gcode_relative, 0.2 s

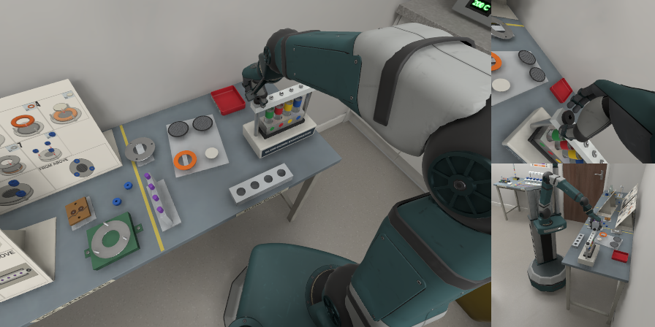R 501 280 1011, 13 -13 -98, 70 71 -1, 37, tips 15 21 124, 24 72 126, 6 73 126. Base. Camera 7 190 1462, 51 13 -85, 25 -97 0

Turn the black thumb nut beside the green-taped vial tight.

G91 G1 X-7.5 Y-10.9 Z1.6 A2.1 B1.7 C-3.9 S36.5
